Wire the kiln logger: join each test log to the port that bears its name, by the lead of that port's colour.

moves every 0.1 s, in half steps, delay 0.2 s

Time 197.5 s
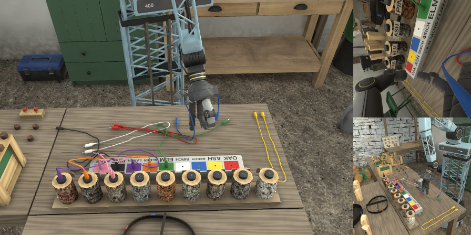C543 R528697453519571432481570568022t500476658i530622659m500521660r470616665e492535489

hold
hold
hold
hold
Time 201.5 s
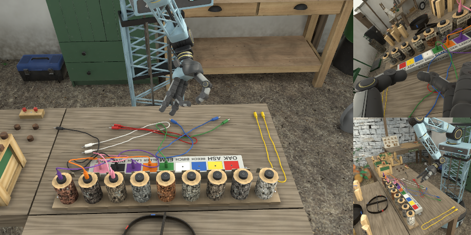C543 R515683471516550415415551514022t500476658i530623659m500522660r470616665e469549482

R474510533540466553500
R475510534544462550500
R475512534545460547500
R478512531546458543500e576426567
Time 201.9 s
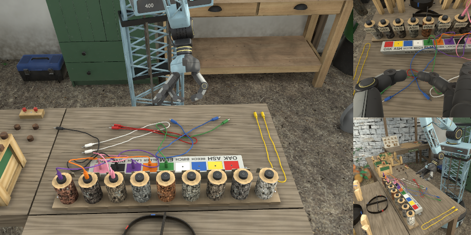C543 R510686479507574433401510501022t500476658i530623659m500522660r470616665e480526494

R481512526541460534500e574446555
R483510522537464527500e572466546
R483512520536466525500e578480540
R483514522538464522500e587492533
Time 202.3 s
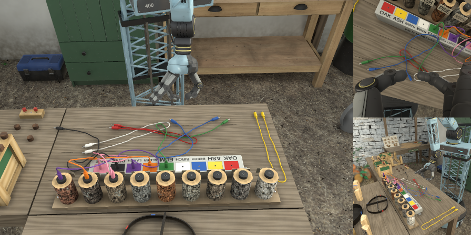C543 R504690487498591459406485470022t500476658i530623659m500522660r470616665e493512506

R484518523539462520500e593506527
R482526524539462518500e596524514
R480544525537464514500
R480556525534468511500
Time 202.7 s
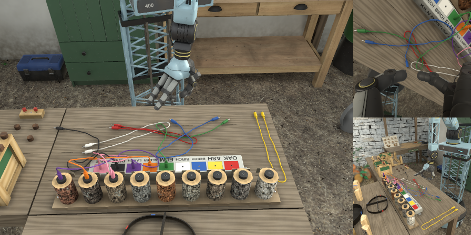C543 R500694493490599486423484438022t500476658i530623659m500522660r470616665e508510512

R487550514521480506500
R495534504
R499516502
hold
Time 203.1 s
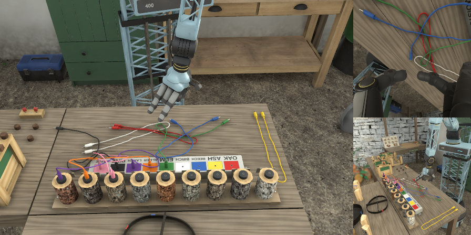C543 R496703497485599503437493422022t500476658i530623659m500522660r470616665e521521508

R502500499
hold
R499504498t500502500i500502498m500498500r500509492
R498514499t500503499i500501499m500497499r500508493
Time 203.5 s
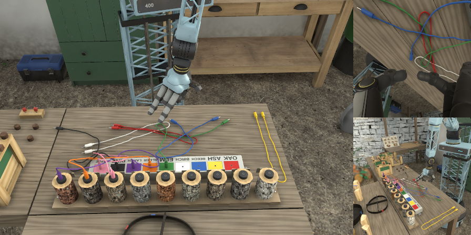C543 R496706498485599503438493422022t500476658i530623659m500522660r470616665e521523506

R498526499500502500500t500501500i500502498m500500501r500508493
R500542500t500501499m500498499
R500552500500504500500t500504498i500500499m500493497r500502498
R498556499500504500500t500499500i500505496m500501500r500505496
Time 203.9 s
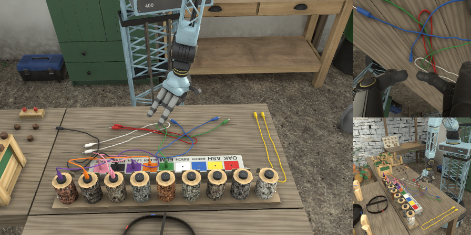C543 R496710497485599503437493423019t500478658i530621660m500520660r470620661e521526504

R498554499500504500500t500500501i500505496m500501501r500503497
R500554500i500505496m500503502r500505496
R500552500499502498500i500503497r500505496
R500548500
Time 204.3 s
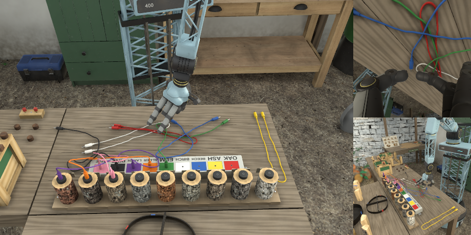C543 R496720497484599504435493424017t500479657i530622659m500519659r470620661e520537497

R499540498r500503497
R501526502i500503497
R500514500
hold
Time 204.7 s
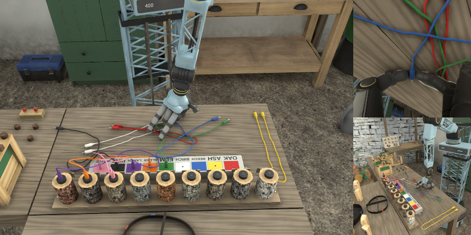C543 R496731497485599504434493425017t500478658i530622659m500519660r470624657e518547491

Rt500499501
hold
hold
Rt500501501i500503497m500498500
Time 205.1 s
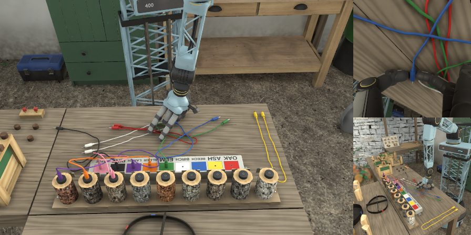C543 R496732497485599504434494425017t500479657i530622659m500519660r470625657e517548490

Rt500504501m500495500
hold
Rt500504501i500503497m500495500
Rt500503501m500495500
Rt500499500m500499499
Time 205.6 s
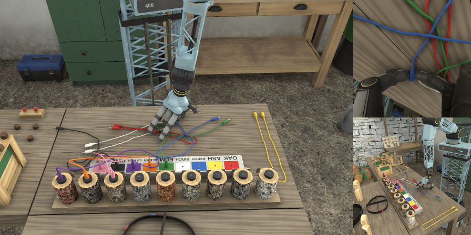C543 R496732497486599504434494425011t500481657i530622660m500516660r470625657e517548490

Rt500507496i500501499m500486492r500496504
Rt500515491i500498502m500474483r500493506
Rt500519489i500494505m500469478r500493506
R500502500t500517491i500493505m500473482r500492506
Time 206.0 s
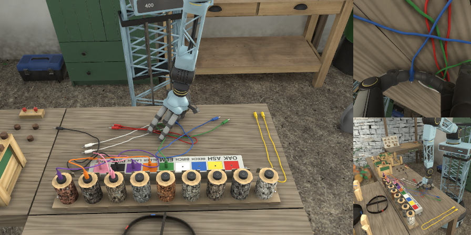C543 R496732497485599504434493425007t500483657i530621661m500513659r470624657e517549490

Rt500517490i500493505r500492506
Ri500495504m500472481r500492506
Rt500518489i500492505m500471480r500492505
Rm500471479r500492505
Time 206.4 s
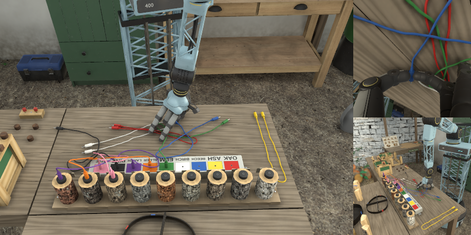C543 R496732497485599504434493425004t500484657i530614666m500512659r470615665e517549490

hold
Rt500520488i500492505m500470478r500492505
Ri500492505m500469477
R501504502502500499500
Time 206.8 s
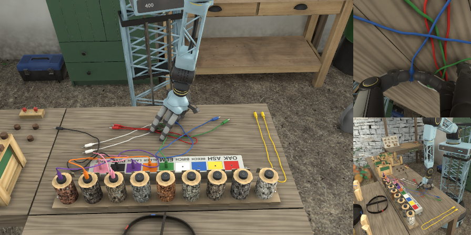C543 R496732497485599503434492425004t500484657i530611667m500512659r470608670e518549490

Rt500520487i500492505
R501504502
R501492502i500492505
R501474502
